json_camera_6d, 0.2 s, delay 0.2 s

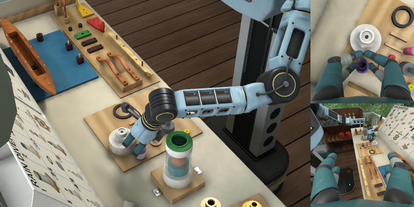R -127 -468 1545, 32 89 -33, -94 26 -23, 112, tips 19 -66 131, 19 66 131, -19 66 131, -19 -66 131. L -56 116 1349, -34 50 79, 53 -60 61, 1, tips 19 11 127, 19 -6 125, -19 -21 131, -19 22 131. Base. Camera 1080, 0 -71 -70
{"right": {"position": [-0.127, -0.468, 1.545], "rotation": [0.117, -0.379, -0.918, -0.939, 0.260, -0.226], "gripper": 0.112, "thumb": [0.019, -0.066, 0.131], "index": [0.019, 0.066, 0.131], "middle": [-0.019, 0.066, 0.131], "ring": [-0.019, -0.066, 0.131]}, "left": {"position": [-0.056, 0.116, 1.349], "rotation": [-0.780, -0.623, 0.061, 0.525, -0.598, 0.605], "gripper": 0.001, "thumb": [0.019, 0.011, 0.127], "index": [0.019, -0.006, 0.125], "middle": [-0.019, -0.021, 0.131], "ring": [-0.019, 0.022, 0.131]}, "base": [0.000, 0.000, 0.000]}

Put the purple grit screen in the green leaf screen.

{"right": {"position": [-0.127, -0.468, 1.545], "rotation": [0.118, -0.379, -0.918, -0.939, 0.259, -0.227], "gripper": 0.112, "thumb": [0.019, -0.066, 0.131], "index": [0.019, 0.066, 0.131], "middle": [-0.019, 0.066, 0.131], "ring": [-0.019, -0.066, 0.131]}, "left": {"position": [-0.057, 0.090, 1.324], "rotation": [-0.805, -0.592, 0.031, 0.478, -0.618, 0.625], "gripper": 0.023, "thumb": [0.019, 0.020, 0.131], "index": [0.019, -0.020, 0.131], "middle": [-0.019, -0.019, 0.131], "ring": [-0.019, 0.019, 0.132]}, "base": [0.000, 0.000, 0.000]}
